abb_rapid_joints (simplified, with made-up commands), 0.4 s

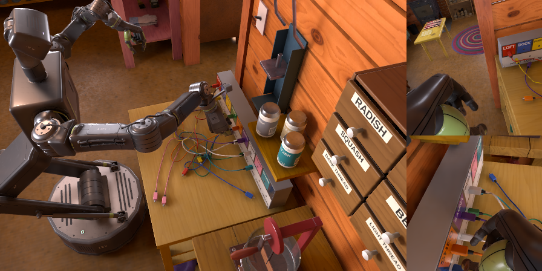R joints 99 24 -106 68 -111 80 -21, 678 -202 113, 57 24 -79, -8 -94 -34, 12, tips 15 28 124, 15 66 125, 7 44 74, -10 40 66, -22 39 60. L joints 74 66 -36 135 79 -96 82, 391 217 253, 9 -37 -93, -97 -24 0, 12, tips 15 -27 124, 15 -66 125, 6 -43 74, -10 -40 66, -21 -40 59. Torso joints 283. Base. Camera 321 -982 1125, 18 59 -78, 96 -28 1
T_ROB_R: MoveAbsJ [99.3,23.9,-106.1,68.5,-111.2,80.4,-21.1], v10, fine, tool0;
T_ROB_R: g_MoveTo 12.1;
T_ROB_R: Set_thumb [15.1,28.1,124.3];
T_ROB_R: Set_index [15.4,66.3,125.2];
T_ROB_R: Set_middle [6.5,43.9,74.2];
T_ROB_R: Set_ring [-10.2,40.0,66.1];
T_ROB_R: Set_little [-21.7,38.6,59.8];
T_ROB_L: MoveAbsJ [73.7,65.8,-35.7,134.8,79.4,-96.4,82.1], v10, fine, tool0;
T_ROB_L: g_MoveTo 12.2;
T_ROB_L: Set_thumb [15.1,-27.4,124.4];
T_ROB_L: Set_index [14.9,-66.0,125.1];
T_ROB_L: Set_middle [6.4,-43.3,74.0];
T_ROB_L: Set_ring [-10.1,-39.9,65.9];
T_ROB_L: Set_little [-21.2,-39.6,59.2];
Set_torso [283.3];
Set_base [0.0,0.0,0.0];

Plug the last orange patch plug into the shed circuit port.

T_ROB_R: MoveAbsJ [102.2,27.3,-105.6,75.1,-110.5,83.4,-19.5], v80, fine, tool0;
T_ROB_R: g_MoveTo 12.4;
T_ROB_R: Set_thumb [15.2,28.2,124.3];
T_ROB_R: Set_index [14.7,66.3,125.3];
T_ROB_R: Set_middle [5.7,43.8,74.1];
T_ROB_R: Set_ring [-10.2,39.9,66.0];
T_ROB_R: Set_little [-21.4,38.6,59.9];
T_ROB_L: g_MoveTo 11.9;
T_ROB_L: Set_thumb [15.0,-26.9,124.4];
T_ROB_L: Set_index [14.4,-66.0,124.9];
T_ROB_L: Set_middle [6.3,-43.2,74.1];
T_ROB_L: Set_ring [-10.2,-39.8,66.0];
T_ROB_L: Set_little [-21.5,-39.7,58.7];
Set_base [-0.1,0.0,0.0];
